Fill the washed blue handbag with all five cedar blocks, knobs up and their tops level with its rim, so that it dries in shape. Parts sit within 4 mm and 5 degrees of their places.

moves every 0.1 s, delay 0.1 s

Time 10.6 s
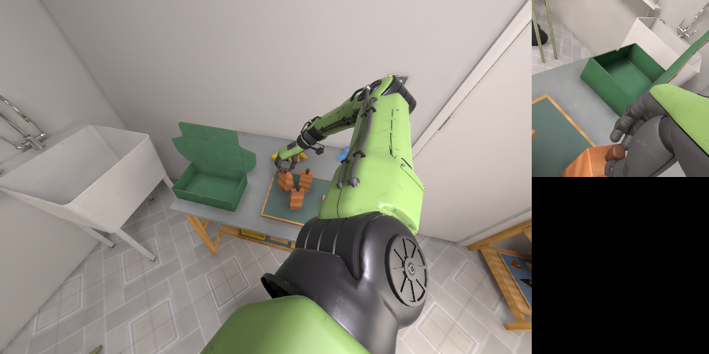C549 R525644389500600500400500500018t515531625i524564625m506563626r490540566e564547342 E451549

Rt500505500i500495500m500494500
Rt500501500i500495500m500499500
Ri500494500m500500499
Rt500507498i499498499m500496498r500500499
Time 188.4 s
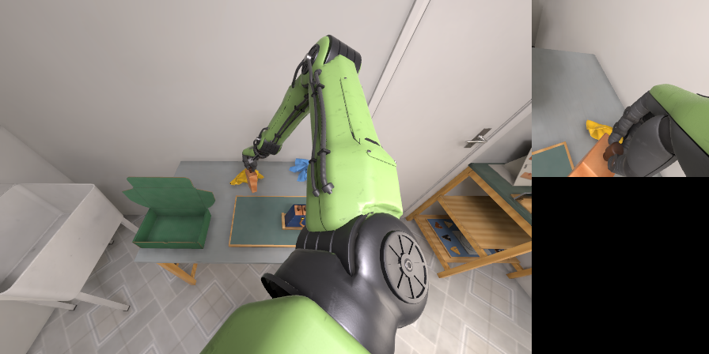C549 R486642389500600500438500579008t514536624i525561626m507557625r490543556e534531349 E451549

B500500441
R503499500 B500500432
B500500428
B500500428
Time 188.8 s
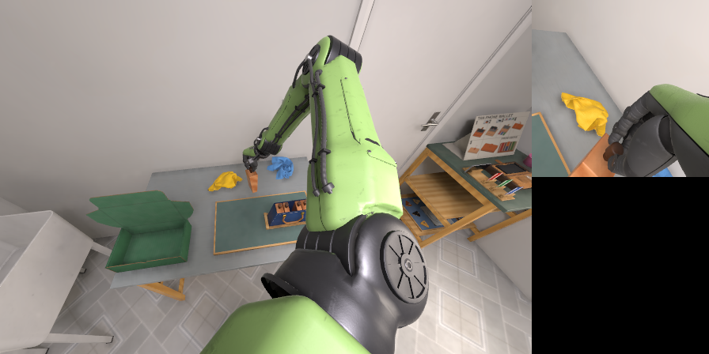C549 R486642389500600500438500579008t514536624i525561626m507557625r490543556e530532349 E451549

R500500499i497487495 B500500431
R500500499 B500500437
B500500448
R499499500 B500500463
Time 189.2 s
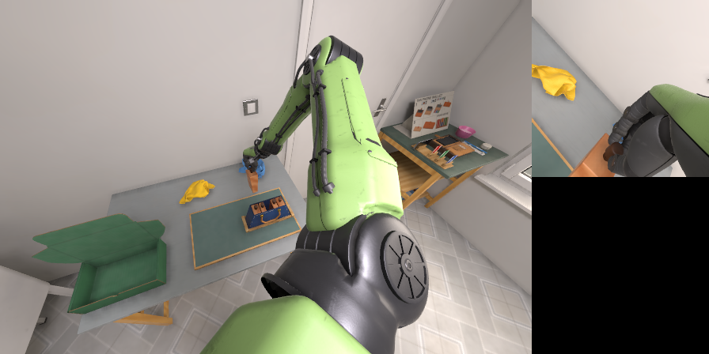C549 R486642389500600500438500579008t514536624i525560626m507557625r490543556e534532349 E451549

R497499500 B500500479
hold
R496500499
hold
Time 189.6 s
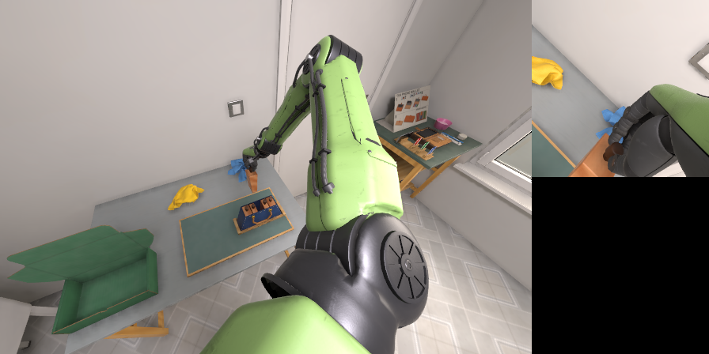C549 R486642389500600500438500579008t514536624i525560626m507557625r490543556e533531349 E451549

hold
hold
R509498484504498501500
R516496468507496503500
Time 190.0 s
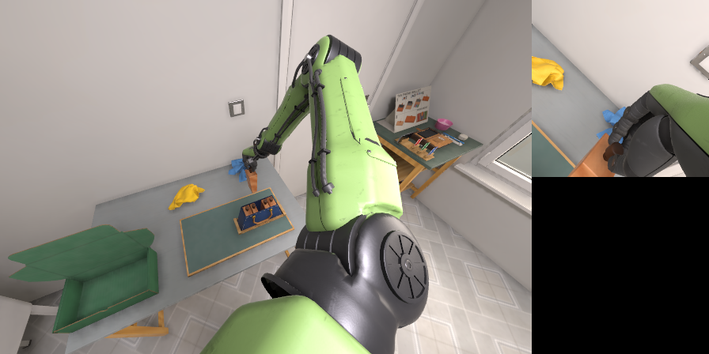C549 R487642387500600502438498578008t514536624i525560625m507557625r490543556e537532348 E451549

R520496458509497504500
R520496459509499503500
R517498462508501503500t504515495
R513500468507504503500
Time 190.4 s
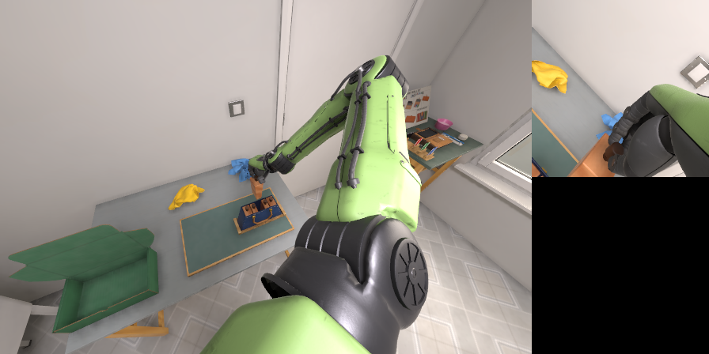C549 R494640371495599515437485576008t514536624i525560625m507557625r490543556e563543342 E451549

R509500476505505503500
R505500484503504502500
R502499492
hold
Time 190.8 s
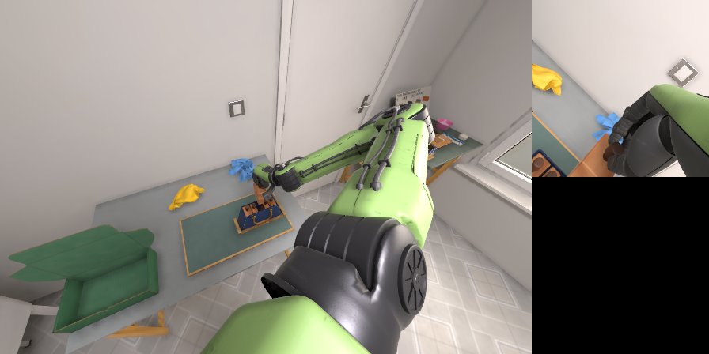C549 R497640364493598521441479578008t515536624i524560626m507556625r490543556e577558334 E451549

hold
hold
R500501500
R500505499e499505501
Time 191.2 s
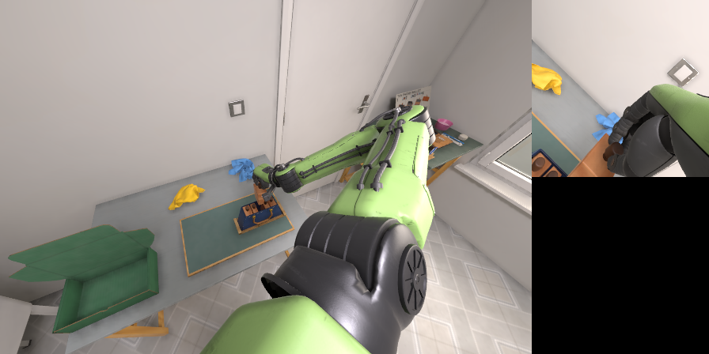C549 R497640364493598520441479578008t515536624i524560626m507556625r490543556e578558334 E451549

R500513499e499512501
R499520500e500520500
R499522501e500522500
R499519500e498518501
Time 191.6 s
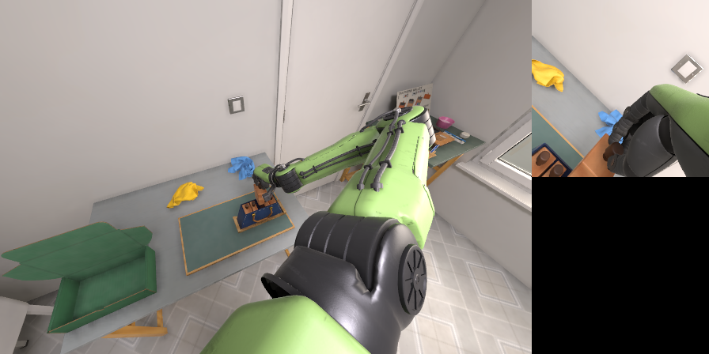C549 R497640364493598520441479578008t515536624i524560626m507556625r490543556e578558334 E451549

R499512499e499511501
hold
hold
R500499500
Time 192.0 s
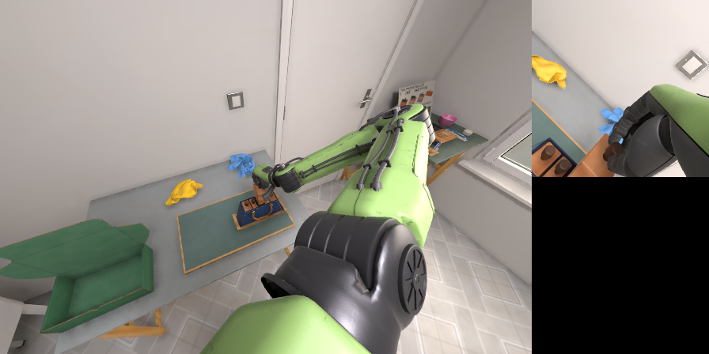C549 R497640364493598520441479578008t515536624i524560626m507556625r490543556e577557334 E451549

hold
hold
R500500498500499499500
R499500495500497498500
R499500494500497498500
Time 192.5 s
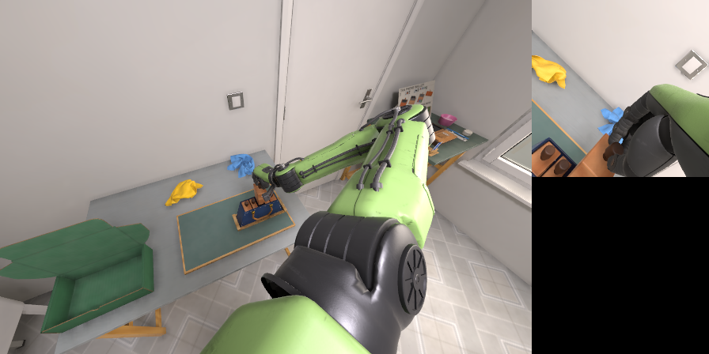C549 R497640363493598520440480578008t515536624i524560626m507556625r490543556e577556335 E451549

R500500495
R501502497
R502503500499500501500
R501504503498500501500
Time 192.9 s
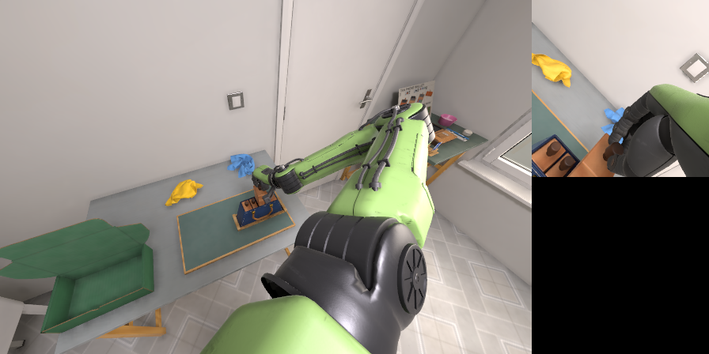C549 R497641362494598520439481577008t515536624i524560626m507556625r490543556e577557334 E451549

R499503506497500500500
R496503510495500498500
R493504513493500497500
R492506510493500497500
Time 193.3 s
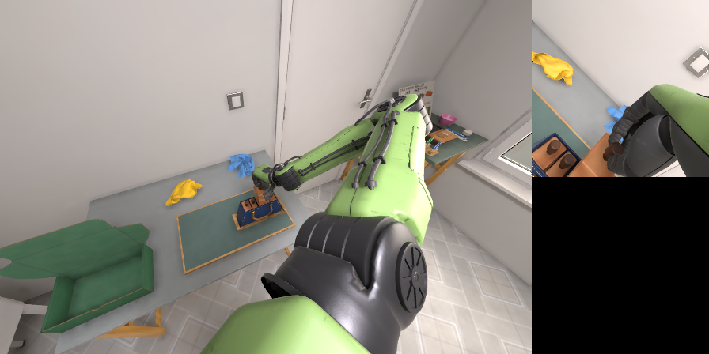C549 R496642365495599515438485577008t515536624i524560626m507556625r490543556e566546341 E451549

R495507506494500498500
R498507504495500498500
R500506504496500499500
R499504503497500499500
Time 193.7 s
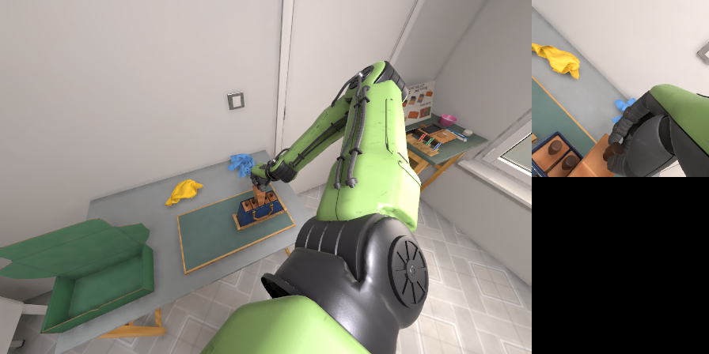C549 R495645367498600506438494578008t515536624i524560626m507556625r490543556e555540345 E451549

hold
hold
hold
Rt502514495i497486495m500498499
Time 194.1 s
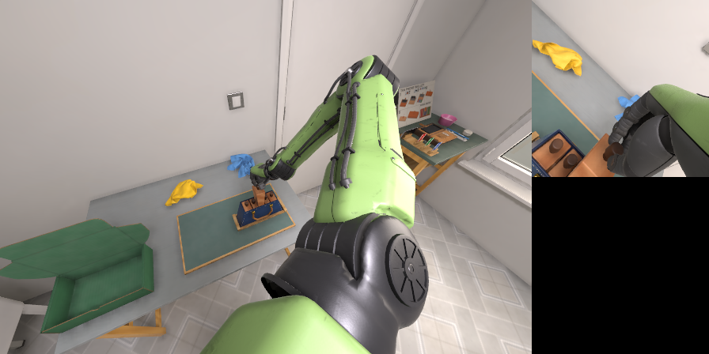C549 R495646368498600504438496578008t515536624i524560626m507556625r490543556e553539346 E451549

hold
hold
hold
hold
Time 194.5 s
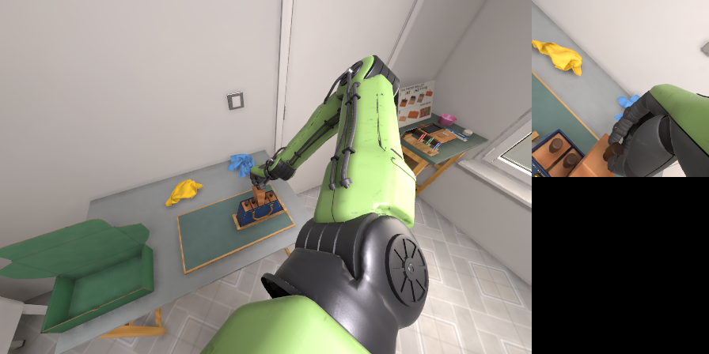C549 R495646368498600504438496578008t514536624i525560626m507557625r490543556e553539346 E451549

R501501499
R501507499e503509499
R500516500e502517500
R499524500e497521501
R499529500e492521502
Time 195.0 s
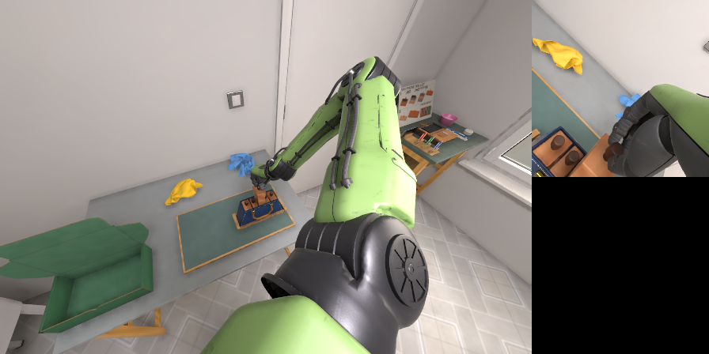C549 R495646368498600504438496578008t514536624i525560626m507557625r490543556e553540346 E451549

R499529500e493521502
R499526500e497522501
R499524499e500523500
R499524499e500523500
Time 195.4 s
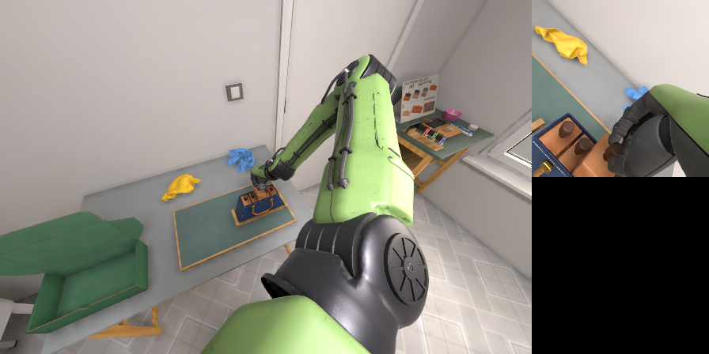C549 R495647368500600503438497579008t514536624i525560626m507557625r490543556e552540346 E451549

R499522500e503523499
R499517500e509523497
Re507513498
Rt504515495
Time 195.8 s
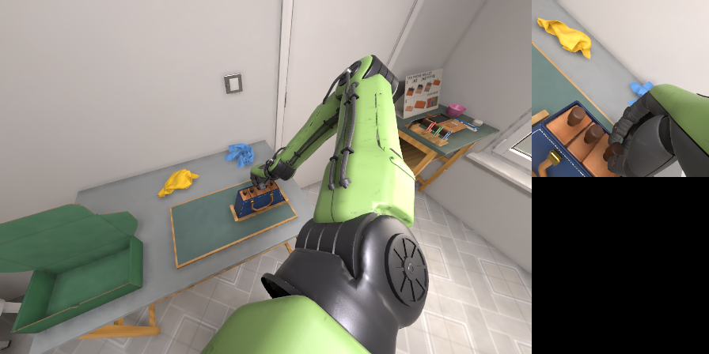C549 R495646368498600505438495578008t514535624i524560625m507556624r490543556e554539346 E451549

hold
hold
hold
Rt502508498i498494498m500499500
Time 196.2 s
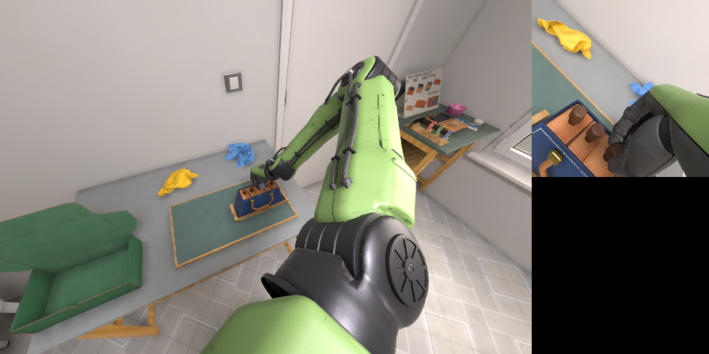C549 R495646368498600504438495578009t514535624i524560626m506557625r490543556e554539346 E451549

Rt501500500i500499500m499500500
Rt500498500i500501500m500502500
R499500500501500500500t500497500i500502500m500503500
R500499499t500497500i500504500m501504500
R500498499501500500500t501493500i500508500m500509500r500499502
R500494499503500500500t501489500i500510500m500512501r500499505
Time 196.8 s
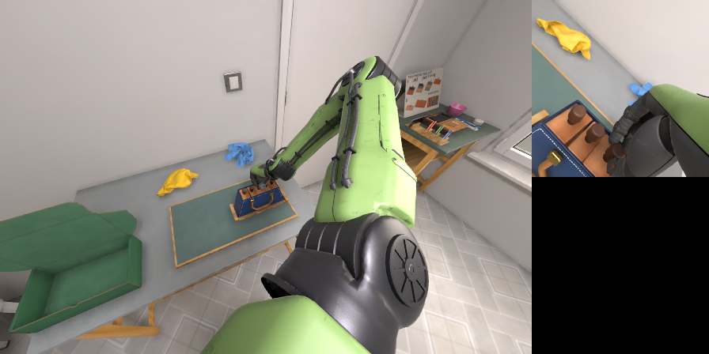C549 R495646368498600506438494578016t514531624i525564626m507560625r490543556e555539345 E451549

R500491499505501501500t501491500i499507500r500499505
R500487498506502502500m500506500r500499506
R501484498508502502500r500499505
R500479498510504501500r500499504
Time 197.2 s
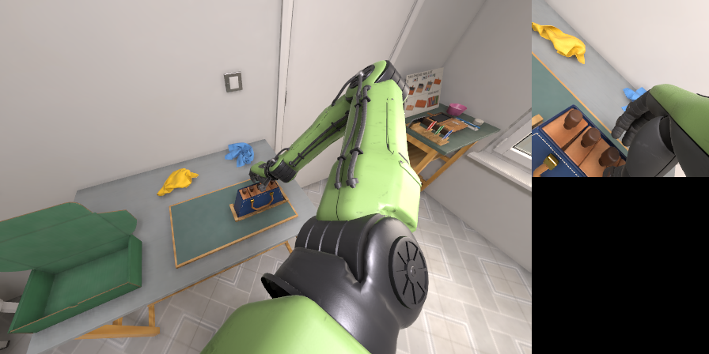C549 R495642368496599513440487579036t515522624i524572626m506572625r490541563e562542343 E451549

R500474498512506500500
R499471498512505500500r500500501
R499470498512504500500
R501474498510503500500
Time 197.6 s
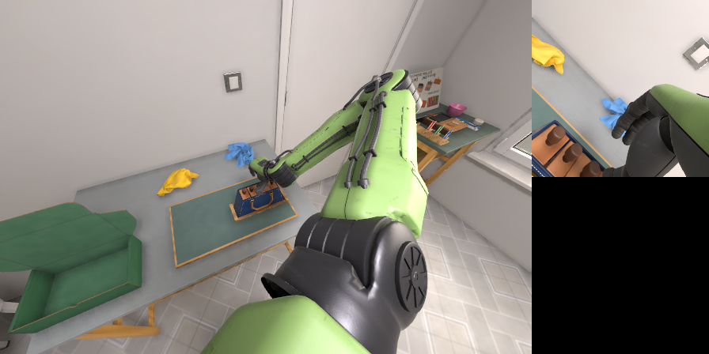C549 R495631368497595530445473579036t515521624i524572626m506573625r490540566e569546340 E451549

R501480499507502500500
R501488500504501500500
hold
hold
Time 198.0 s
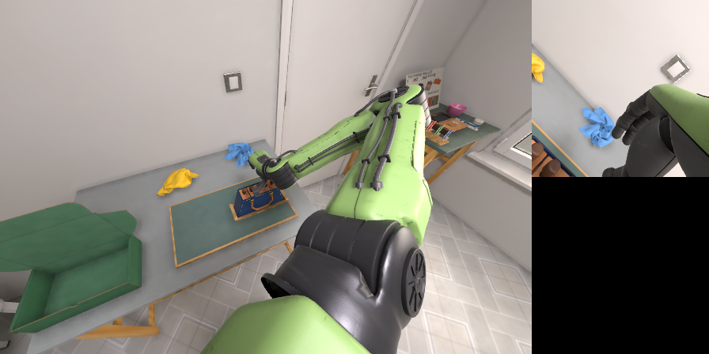C549 R495624367498592539447466578036t515521624i524572626m506573625r490540566e574551337 E451549

hold
hold
hold
R499500500
hold
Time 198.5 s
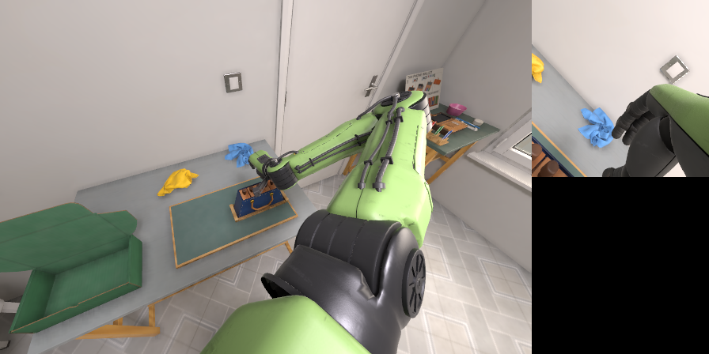C549 R495624368498592539447466578036t515521624i524572626m506573625r490540566e573551337 E451549

hold
hold
hold
hold
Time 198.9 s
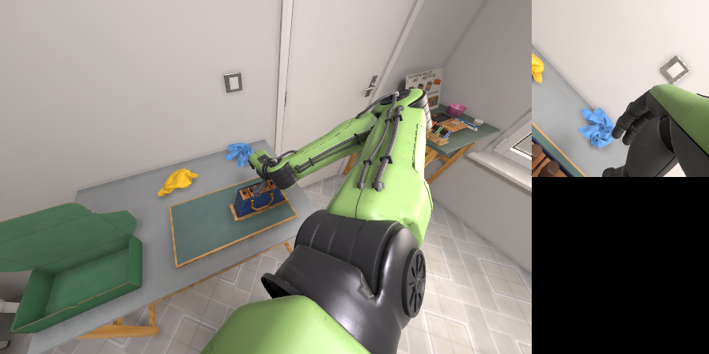C549 R495624368498592539447466578036t515521624i524572626m506573625r490540566e573550337 E451549

hold
hold
hold
hold
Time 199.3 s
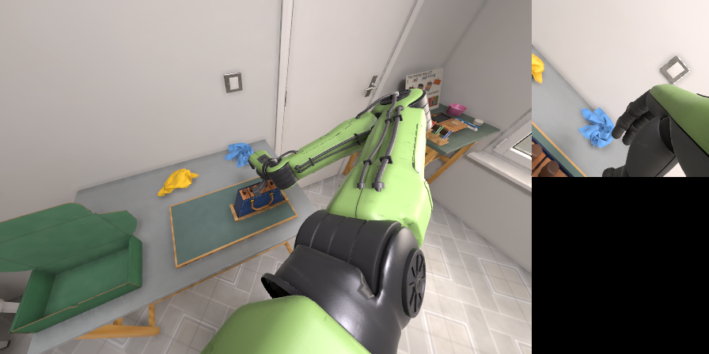C549 R495624368498592539447466578036t515521624i524572626m506573625r490540566e573550337 E451549

done
